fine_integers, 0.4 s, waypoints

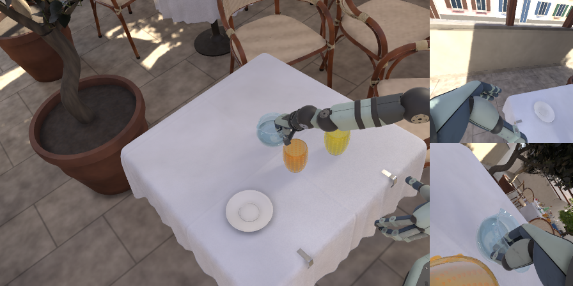R 706 -390 56, 3 -5 -100, 65 -76 6, 0, tips 13 31 104, 17 44 105, 3 43 104, -10 53 102. L 505 97 438, 46 -58 -67, -58 -77 27, 81, tips 13 10 103, 18 -89 104, 3 -89 105, -11 -90 102. Camera 695 454 1060, 19 -62 -76, -98 -10 -16
70622,-38988,5570,28947,10689,187,0,1256,3129,10353,1720,4417,10455,316,4344,10439,-1035,5346,10167,50525,9667,43832,24092,-6540,8909,8060,1259,1026,10332,1775,-8897,10428,336,-8946,10526,-1057,-9014,10208

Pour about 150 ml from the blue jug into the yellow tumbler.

70640,-39195,6970,28912,10677,211,1,1441,4503,9859,1685,3789,10229,336,4077,10332,-1035,5239,10162,50494,9716,43852,24087,-6538,8917,8060,1259,1026,10333,1775,-8897,10428,336,-8946,10527,-1057,-9014,10208
